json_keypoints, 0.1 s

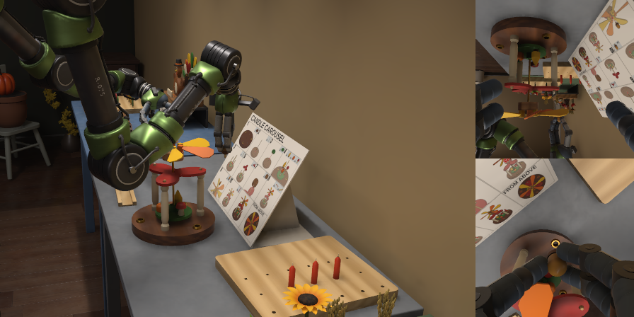R 509 -240 272, -4 -3 -100, -89 -46 5, 7, tips 0 -13 145, 12 10 146, -12 11 147. L 661 166 221, -34 -79 -51, 90 -43 9, 90, tips 0 54 145, 12 -53 146, -12 -53 146. Base. Camera -493 -1123 685, 73 61 -32, 65 -76 3
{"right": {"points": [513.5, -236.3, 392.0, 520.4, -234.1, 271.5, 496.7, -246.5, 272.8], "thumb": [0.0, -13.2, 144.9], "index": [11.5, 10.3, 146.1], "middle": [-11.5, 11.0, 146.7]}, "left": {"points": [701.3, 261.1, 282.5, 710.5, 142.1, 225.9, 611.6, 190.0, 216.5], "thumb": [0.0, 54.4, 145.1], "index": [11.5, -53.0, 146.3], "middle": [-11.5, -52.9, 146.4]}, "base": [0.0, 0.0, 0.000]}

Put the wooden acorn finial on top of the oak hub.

{"right": {"points": [501.0, -179.2, 408.4, 504.4, -176.4, 288.0, 488.2, -188.2, 289.0], "thumb": [0.0, -8.4, 143.2], "index": [11.5, 7.4, 145.1], "middle": [-11.5, 5.7, 144.7]}, "left": {"points": [701.2, 261.2, 282.6, 710.5, 142.2, 226.0, 611.5, 190.2, 216.6], "thumb": [0.0, 55.0, 145.1], "index": [11.5, -53.1, 146.1], "middle": [-11.5, -52.8, 146.2]}}
